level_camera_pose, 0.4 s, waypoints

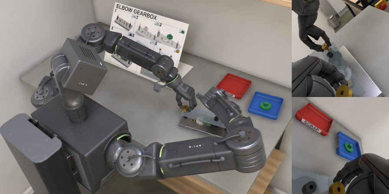R 229 986 889, -1 100 -1, 82 1 57, 18, tips 12 24 104, 20 55 105, 5 55 106, -8 33 50, -18 33 45. L 76 986 966, -1 100 1, -90 -1 44, 18, tips 13 -24 104, 20 -54 105, 5 -54 105, -8 -33 50, -18 -33 45. Base. Camera 1909, -6 69 73, 100 8 0
R557746472499600499582501557018t500500500i500500500m500500500r500500500l500500500 L519746492499600501410499544018t500500500i500500500m500500500r500500500l500500500 B500500500

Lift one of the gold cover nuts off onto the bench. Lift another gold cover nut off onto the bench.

R558746472499600499511501599003t504519494i498489497m500490496r499501498l500501498 L519746491499600500407499463003t503478492i498508497m500509497r500499497l500499498
